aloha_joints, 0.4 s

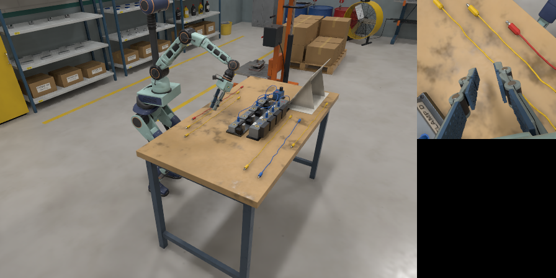R joints 3 38 -1 82 -23 80 -46, 507 -141 107, -32 -38 -87, -77 64 1, 29. Torso joints 280. Base. Camera 1185 -1739 944, -35 77 -53, 92 40 -2
[0.055, 0.665, -0.015, 1.433, -0.405, 1.389, -0.809, 0.21, 0.280, 0.000, 0.000, 0.000]

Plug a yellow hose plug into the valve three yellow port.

[0.033, 0.645, -0.077, 1.613, -0.647, 1.268, -0.886, 0.21, 0.280, 0.000, 0.000, 0.000]
